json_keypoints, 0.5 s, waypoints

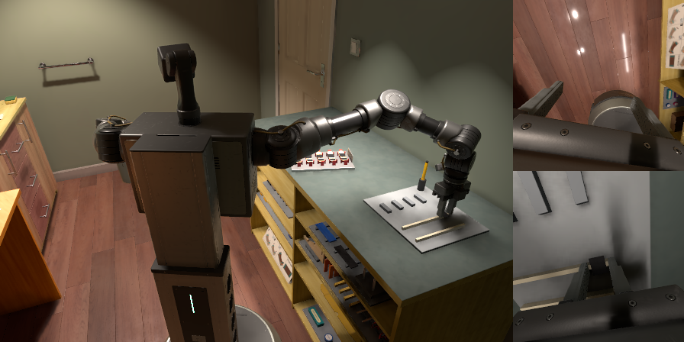R 182 -823 883, 0 0 -100, 45 -90 0, 32. L 550 313 734, 0 0 -100, 0 -100 0, 110. Camera -863 -307 1650, 85 11 -51, 11 -99 -4
{"right": {"points": [182.0, -823.0, 1002.9, 170.1, -800.1, 882.9, 193.3, -846.6, 883.0]}, "left": {"points": [550.0, 313.4, 854.1, 549.9, 248.3, 734.1, 549.9, 378.3, 734.1]}}

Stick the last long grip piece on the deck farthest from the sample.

{"right": {"points": [183.4, -821.0, 1012.9, 174.2, -802.3, 892.9, 192.3, -840.1, 893.0]}, "left": {"points": [550.5, 312.5, 853.1, 550.4, 247.4, 733.2, 550.5, 377.4, 733.1]}}
